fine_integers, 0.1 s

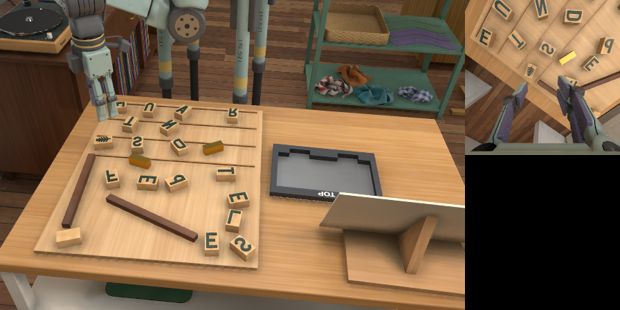R 658 -18 159, -1 -1 -100, 57 82 -1, 55. Base. Camera 1369 521 728, -73 -23 -64, -33 94 3
65774,-1790,15877,-9340,-29879,144,5469,0,0,0

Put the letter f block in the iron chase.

70028,1709,12102,-11902,-29060,32,5470,-16,-4,-1
